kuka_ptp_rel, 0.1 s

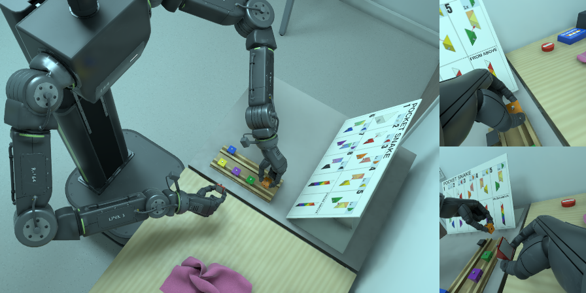R joints 30 47 -67 107 1 -14 117, 482 -46 90, 8 86 -51, 100 -6 5, 10, tips 12 23 104, 13 54 106, 5 38 53, -9 36 47, -18 35 43. L joints 64 37 -90 92 37 -38 84, 579 58 89, 1 -44 -90, -100 2 -2, 9, tips 13 -24 104, 13 -55 105, 6 -37 54, -8 -34 49, -18 -34 44. Torso joints 776. Base. Camera 700 -488 1292, -22 41 -88, 83 55 5

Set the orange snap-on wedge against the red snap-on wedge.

R: PTP_REL {A1 -0.42, A2 -2.17, A3 1.20, A4 -0.49, A5 -2.54, A6 -4.59, A7 2.22}
R: GRIP(0.0)
L: PTP_REL {A1 2.20, A2 -2.30, A3 -1.23, A4 1.66, A5 -0.75, A6 -4.60, A7 -1.94}
L: GRIP(0.0)
